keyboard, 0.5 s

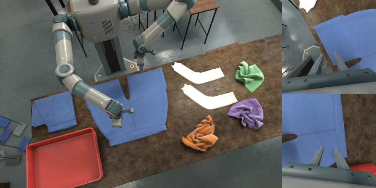R -169 1122 302, 0 100 -1, -4 -1 -100, 45. L -38 1123 704, 0 100 0, -4 0 -100, 45. Base. Camera 1238, -4 91 40, 100 4 0

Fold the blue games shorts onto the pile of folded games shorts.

R> d2 f2 s2 L> d2 f2 s1 B 73 10 13.1
